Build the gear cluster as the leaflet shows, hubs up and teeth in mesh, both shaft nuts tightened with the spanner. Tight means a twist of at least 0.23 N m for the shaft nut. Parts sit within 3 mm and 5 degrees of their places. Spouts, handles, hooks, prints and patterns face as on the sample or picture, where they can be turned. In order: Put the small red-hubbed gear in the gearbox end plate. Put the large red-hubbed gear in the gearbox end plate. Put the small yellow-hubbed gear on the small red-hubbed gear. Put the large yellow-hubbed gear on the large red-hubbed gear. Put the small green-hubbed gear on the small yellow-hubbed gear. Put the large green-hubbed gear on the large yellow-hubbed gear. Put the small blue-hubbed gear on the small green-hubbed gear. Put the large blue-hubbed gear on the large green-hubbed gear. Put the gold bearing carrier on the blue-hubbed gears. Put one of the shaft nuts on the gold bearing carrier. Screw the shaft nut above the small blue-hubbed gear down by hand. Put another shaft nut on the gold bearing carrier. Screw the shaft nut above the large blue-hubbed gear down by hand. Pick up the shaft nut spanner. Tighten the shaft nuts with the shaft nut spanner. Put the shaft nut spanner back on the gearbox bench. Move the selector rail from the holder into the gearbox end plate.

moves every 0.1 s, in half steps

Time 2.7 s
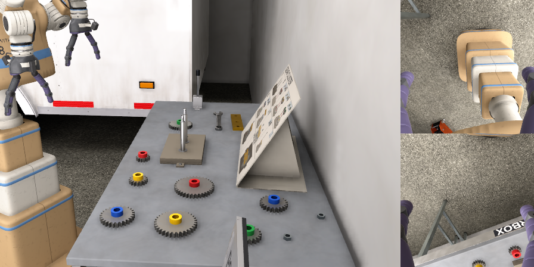C521 R372597550500600500553500585126t500426646i500574647e319511542 L391580637500600500447500415126t500575646i500426647e399498691

R499498501 L499498501
hold
hold
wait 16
B502499503
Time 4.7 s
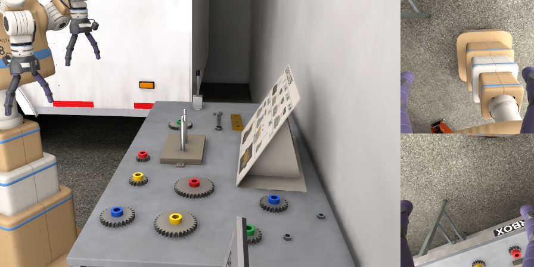C521 R372597550500600500553500585126t500426646i500574647e320511542 L392580637500600500447500415126t500575646i500426647e399498691

B507496513
R497498500 B513492526
B520489538
L499498499 B527486548
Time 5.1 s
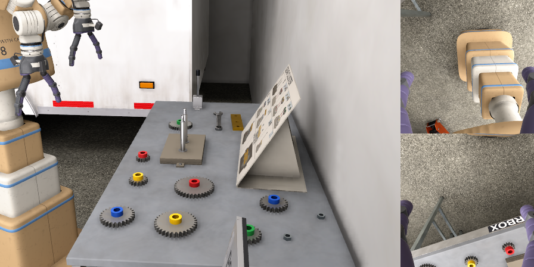C521 R381597550500600500547500588126t500426646i500574647e330511538 L395580638500600500453500412126t500575646i500426647e399498692

B532483559
B536481567
B540480574
B543479578
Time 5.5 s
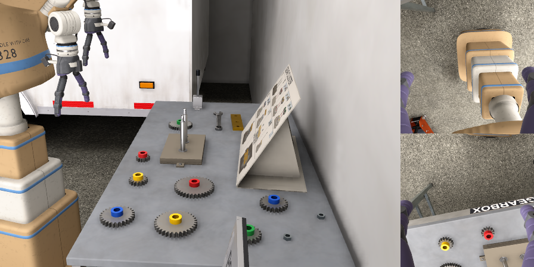C521 R408597552500600500530500595126t500426646i500574647e359511531 L404580641500600500471500404126t500575646i500426647e397498695

B543479578
B543479577
B541480575
B538481571
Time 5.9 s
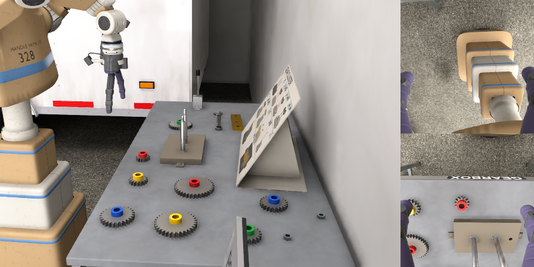C521 R438597561500600500507500600126t500426646i500574647e395511529 L414580647500600500493500400126t500575646i500426647e395498698

B533483562
B528485552
B523487543
B517491531
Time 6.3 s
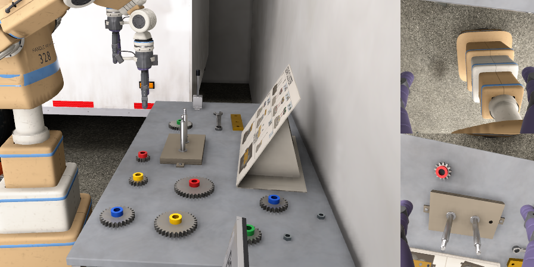C521 R457597572500600500491500600126t500426646i500574647e420511533 L420580652500600500509500400126t500575646i500426647e393498700

B509495516
hold
hold
hold
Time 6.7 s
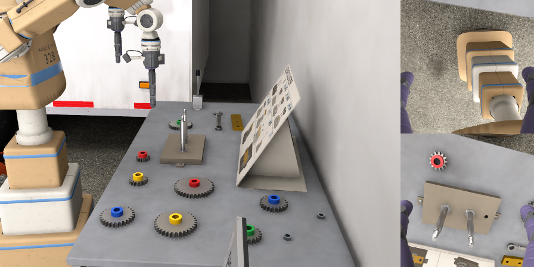C521 R460596574500600500488500599126t500426646i500574647e425511534 L421580654500600500512500401126t500575646i500426647e393498701

hold
hold
hold
hold
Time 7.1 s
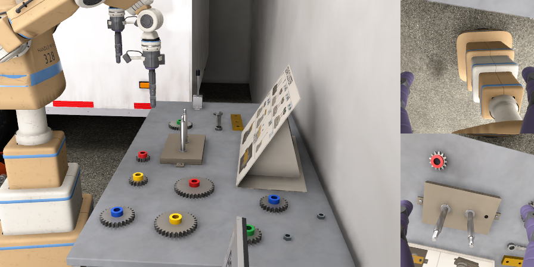C521 R461597574500600500489500599126t500426646i500574647e425511534 L422580654500600500512500401126t500575646i500426647e393498700

hold
R497500497499492501500t500510500i500490500
R496506496500482503500t500512500i500488500
R493512490499468507500t500511499i500489499
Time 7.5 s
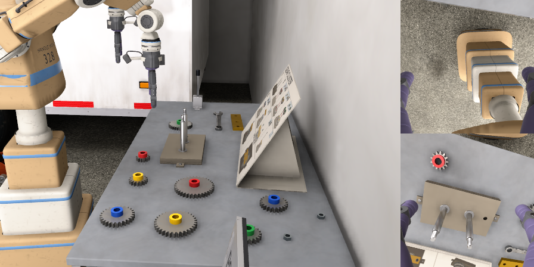C521 R460597574499600499482500598114t500434647i500565647e425512535 L421580654500600500512500401126t500575646i500426647e393498700

R492518485497454509500t500508499i500490499
R491522483496440510500t500506500i500489500
R490526482495432511500t500505500i500488500
R490526482492430512500t500505500i500488499e508514529
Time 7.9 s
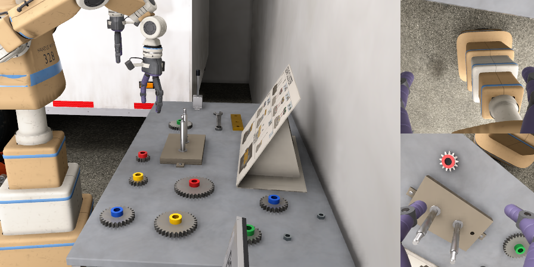C521 R459602570492600495445500584091t500444646i500552647e426513537 L421580654500600500512500401126t500575646i500426647e393498700

R489526479490430510500t500507500i500488494e509516531
R489526479488432507500t500508500i500487489e509518528
R490526482489430506500t500508500i500487486
R490528482487430505500t500508496i500491490
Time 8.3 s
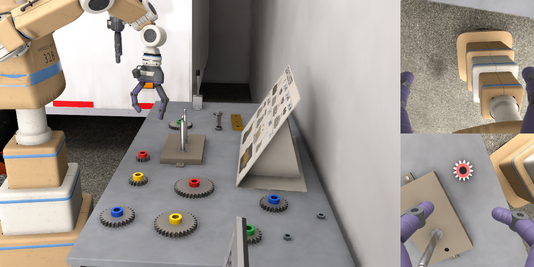C521 R457608566491598483411500546064t500453646i500534636e427515542 L421580654500600500512500401126t500575646i500426647e393498700

R489526479486428503500t500508493i500497495e503512520
R488526481486428503500t500509490i500499499e503512514
R488526481486430500500t500511489i500499499e503508511
R490528482486430498500t500509498i500493497e506512503
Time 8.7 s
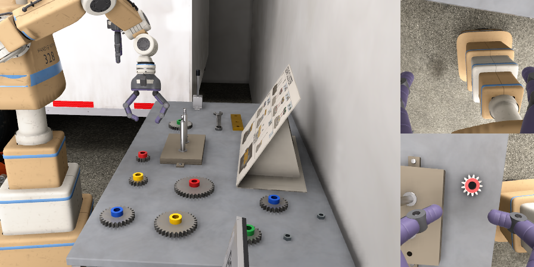C521 R456615561501596471400500496048t500466635i500530631e427517545 L421580654500600500512500401126t500575646i500426647e393498700

R490528482486430498500t500497504i500499500e507514498
R491528480487432496500t500498500
R492528482489430495500t500501493i500503501e507514490
R491528483488430492500t500504493e509518484
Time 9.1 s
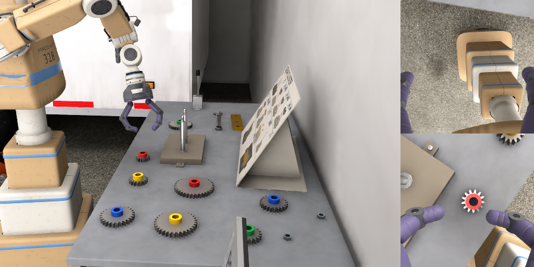C521 R455621557520592467415500448045t500467634i500528631e429519544 L421580654500600500512500401126t500575646i500426647e393498700

R490528485490430490500t500502498i500495498e512526476
R491528486491430489500t500506500i500488496e513532468
R493530488493432488500t500499500i500499500e513536466
R494530489495434487500t500500499i500506502e511542456
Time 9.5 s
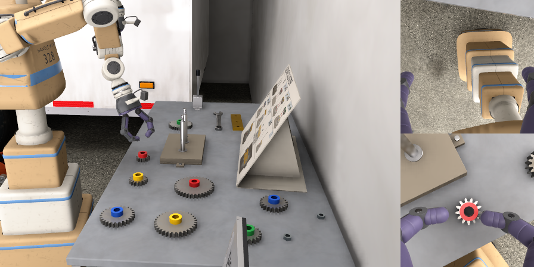C521 R454628555542588477452500412034t500471631i500522628e431525538 L421580654500600500512500401126t500575646i500426647e393498700

R496528493497440489500e511554439
R497528494497458492500i500504501e508554445
R500524497500480494500e506546467
R499516501500492497500
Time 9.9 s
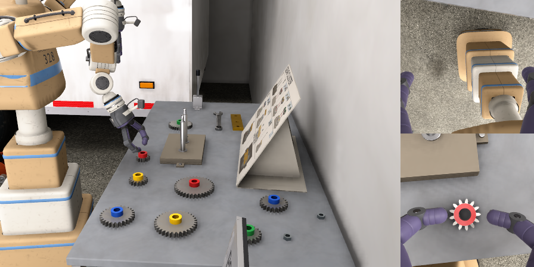C521 R454634554552585490481500402042t500470630i500529631e433535528 L421580653500600500512500401126t500575646i500426647e393498700

R499502501
hold
hold
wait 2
R496496502
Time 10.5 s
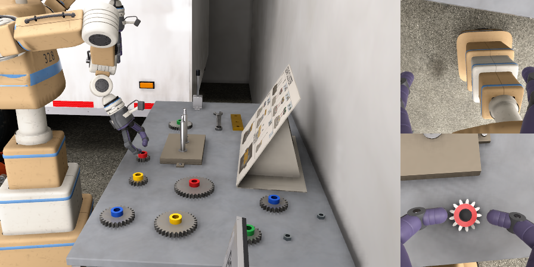C521 R454635554552585490482500402042t500470630i500529631e433536528 L421580653500600500512500401126t500575646i500426647e393498700

R496494502
hold
R497496500
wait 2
R500508500t500507500i500495500
